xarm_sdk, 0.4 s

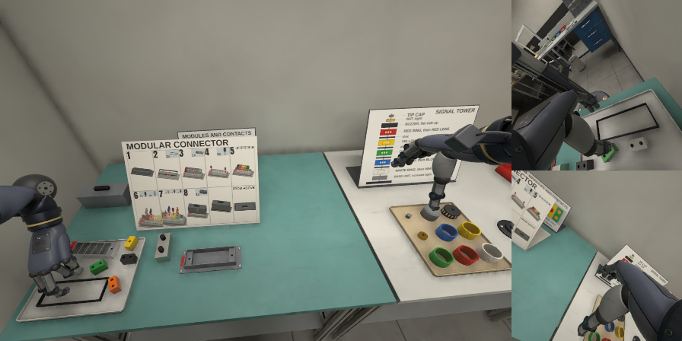R 408 -365 337, 0 0 -100, 100 0 0, 96, tips 15 -12 123, 21 106 124, 4 106 125, -13 107 122, -28 104 102. L 402 443 98, 0 -1 -100, 98 21 0, 68, tips 15 -6 125, 24 -88 126, 6 -88 126, -10 -40 66, -21 -39 60. Base. Head -6 43. Camera 133 -9 655, 73 -7 -68, -10 -99 0
right.set_servo_cartesian([408.1, -364.6, 337.2, 179.9, 0.0, 90.0])
right.set_gripper_position(850)
right.move_thumb(14.9, -12.0, 123.1)
right.move_index(21.1, 105.6, 124.2)
right.move_middle(3.9, 106.2, 125.3)
right.move_ring(-12.5, 106.7, 121.6)
right.move_little(-28.2, 104.4, 102.2)
left.set_servo_cartesian([401.6, 442.9, 97.5, -180.0, 0.4, 101.9])
left.set_gripper_position(599)
left.move_thumb(15.1, -5.6, 124.8)
left.move_index(23.5, -88.2, 125.7)
left.move_middle(5.9, -88.4, 125.8)
left.move_ring(-9.9, -40.1, 66.0)
left.move_little(-20.9, -39.3, 59.9)
base.move(0.0, 0.0, 0.0)
head.move(-5.8, 42.9)

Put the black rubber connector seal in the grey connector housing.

right.set_servo_cartesian([407.9, -364.6, 336.9, 179.9, 0.0, 90.0])
left.set_servo_cartesian([395.9, 462.1, 43.4, -180.3, 0.1, 89.2])
left.set_gripper_position(601)
left.move_thumb(15.3, -5.5, 125.0)
left.move_index(23.5, -88.3, 125.7)
left.move_middle(5.8, -88.5, 125.8)
left.move_ring(-10.0, -40.2, 65.1)
left.move_little(-20.6, -39.3, 60.0)
base.move(0.2, 0.0, 0.0)
